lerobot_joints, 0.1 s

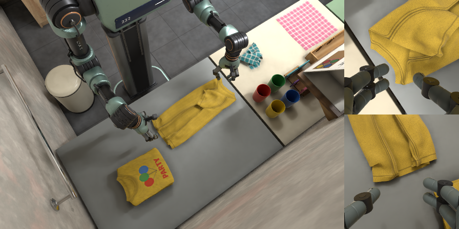R joints -7 4 115 25 -99 23, 396 -174 116, 11 34 -93, 96 -28 1, 59, tips 0 -39 145, 12 38 147, -12 38 147. L joints -12 12 118 18 -98 63, 376 252 101, 12 -11 -99, -55 -83 3, 32, tips 0 24 145, 12 -25 146, -12 -25 146. Torso joints 818. Base. Camera 704 -281 1197, -27 19 -94, 56 83 1
{"right_j1.pos": -7.4, "right_j2.pos": 4.4, "right_j3.pos": 115.3, "right_j4.pos": 24.5, "right_j5.pos": -99.5, "right_j6.pos": 23.1, "right_grip.pos": 47, "right_thumb_x.pos": 0.0, "right_thumb_y.pos": -38.7, "right_thumb_z.pos": 145.5, "right_index_x.pos": 11.5, "right_index_y.pos": 37.5, "right_index_z.pos": 146.9, "right_middle_x.pos": -11.5, "right_middle_y.pos": 37.7, "right_middle_z.pos": 146.8, "left_j1.pos": -11.8, "left_j2.pos": 11.8, "left_j3.pos": 118.3, "left_j4.pos": 17.7, "left_j5.pos": -98.2, "left_j6.pos": 63.4, "left_grip.pos": 26, "left_thumb_x.pos": 0.0, "left_thumb_y.pos": 24.3, "left_thumb_z.pos": 144.8, "left_index_x.pos": 11.5, "left_index_y.pos": -25.2, "left_index_z.pos": 145.9, "left_middle_x.pos": -11.5, "left_middle_y.pos": -24.7, "left_middle_z.pos": 146.1, "t1.pos": 818.4, "forward.pos": 0.0, "left.pos": 0.0, "turn_left.pos": 0.0}

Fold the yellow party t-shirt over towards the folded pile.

{"right_j1.pos": -10.1, "right_j2.pos": 5.1, "right_j3.pos": 117.6, "right_j4.pos": 25.5, "right_j5.pos": -96.0, "right_j6.pos": 28.4, "right_grip.pos": 47, "right_thumb_x.pos": 0.0, "right_thumb_y.pos": -39.0, "right_thumb_z.pos": 145.5, "right_index_x.pos": 11.5, "right_index_y.pos": 37.9, "right_index_z.pos": 146.9, "right_middle_x.pos": -11.5, "right_middle_y.pos": 38.1, "right_middle_z.pos": 146.8, "left_j1.pos": -10.6, "left_j2.pos": 10.4, "left_j3.pos": 116.9, "left_j4.pos": 15.0, "left_j5.pos": -99.1, "left_j6.pos": 70.8, "left_grip.pos": 27, "left_thumb_x.pos": 0.0, "left_thumb_y.pos": 26.3, "left_thumb_z.pos": 145.8, "left_index_x.pos": 11.5, "left_index_y.pos": -25.6, "left_index_z.pos": 146.9, "left_middle_x.pos": -11.5, "left_middle_y.pos": -24.7, "left_middle_z.pos": 147.0, "t1.pos": 818.4, "forward.pos": 0.2, "left.pos": 0.0, "turn_left.pos": 0.0}
